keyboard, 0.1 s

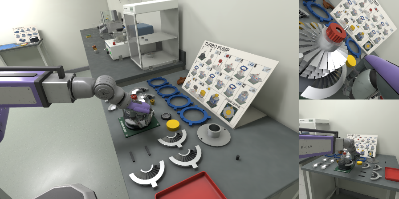R -72 451 516, 3 99 -12, 94 1 34, 0, tips 15 35 121, 16 59 122, 7 33 70, -8 29 64, -17 31 56. Base. Camera 516, -6 54 84, 99 11 0

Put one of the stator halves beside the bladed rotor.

> a1 w2
